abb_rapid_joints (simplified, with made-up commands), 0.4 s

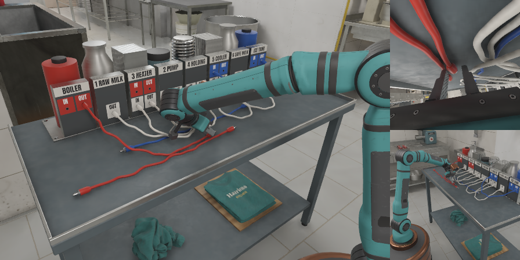R joints -50 10 105 -42 85 121, 573 376 26, 36 -62 -70, 86 51 0, 28. Camera -302 640 568, 84 -21 -51, -23 -97 2
MoveAbsJ [-49.9,10.4,104.7,-42.4,85.3,121.0], v10, fine, tool0;
g_MoveTo 27.9;

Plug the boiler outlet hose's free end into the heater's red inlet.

MoveAbsJ [-49.8,11.0,104.8,-42.6,84.6,121.5], v20, fine, tool0;
